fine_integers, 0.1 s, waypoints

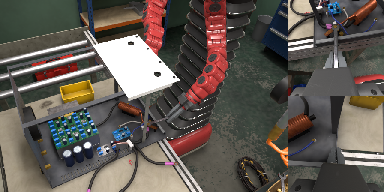R 467 87 43, 44 -2 -90, -1 -100 2, 3. L 373 330 47, 70 -7 -71, -9 -100 0, 11. Camera 856 863 916, -37 -59 -72, -87 48 6
46732,8678,4271,30400,-11,7025,310,37278,33048,4750,28722,-1307,11730,1089

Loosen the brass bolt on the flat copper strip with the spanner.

46840,9011,4072,30199,-80,6994,0,38414,29595,4717,29450,2000,12252,0
